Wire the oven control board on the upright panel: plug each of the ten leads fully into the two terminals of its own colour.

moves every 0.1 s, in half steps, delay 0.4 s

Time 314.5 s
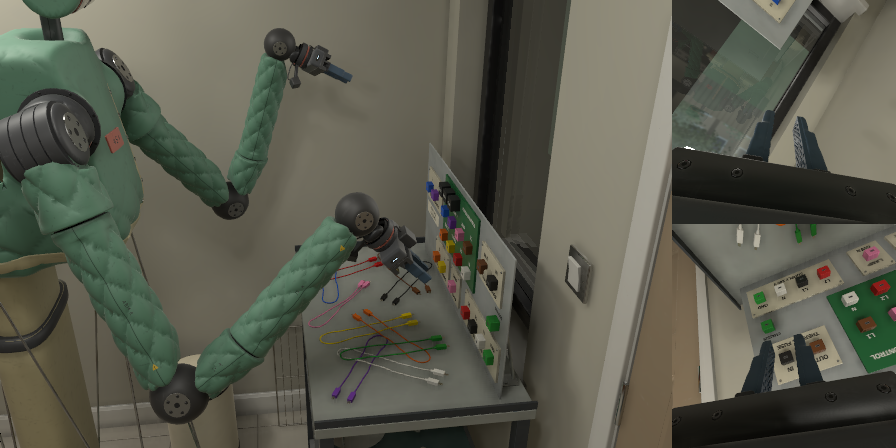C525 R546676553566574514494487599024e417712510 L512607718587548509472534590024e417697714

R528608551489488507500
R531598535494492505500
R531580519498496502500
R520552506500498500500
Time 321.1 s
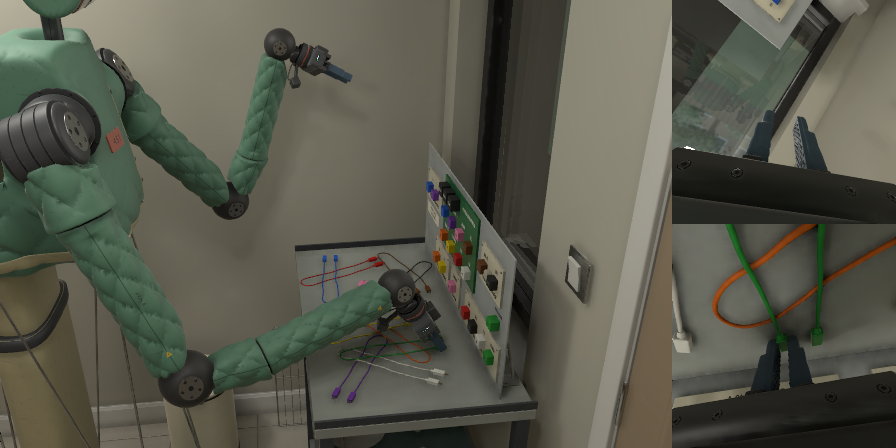C525 R562740579554584510480500598011e418714523 L512608718587548509472534590024e417697714

R500494502
R500488504
R488468503
R474446496
R474428478500502500500
R480420456502504498500
R483440422502506496500
R483472398500508496500
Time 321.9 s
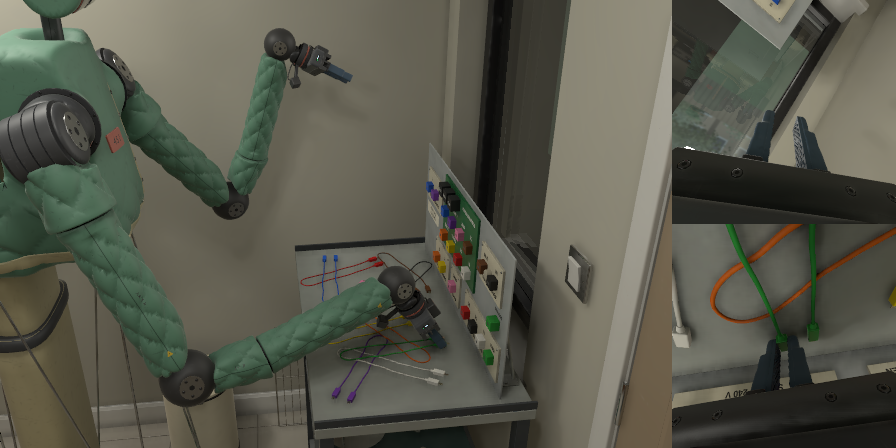C525 R561737580554584510480500598011e418714524 L512608718587548509472534590024e417697714

R482486384500510496500
R488490387500510496500
R516498409500508498500
R550504438500504498500
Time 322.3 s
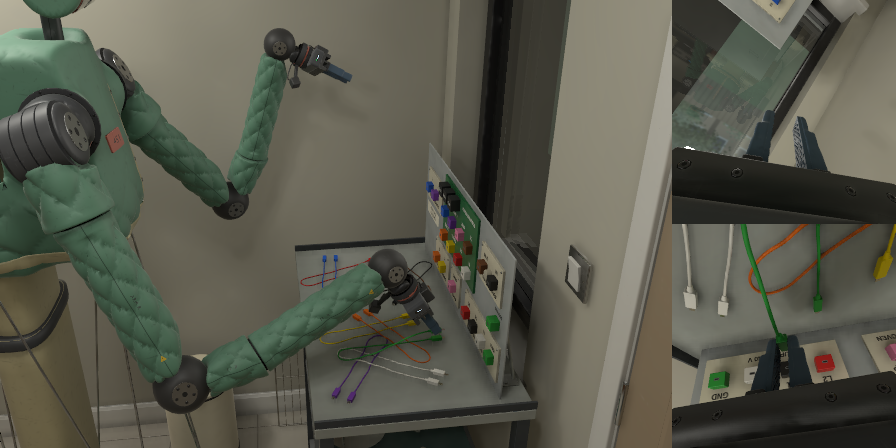C525 R557722571555583510483500599011e415714517 L512607718587548509472534590024e417697714

R567504470
R565504494
R548500504
R528496504500502498500
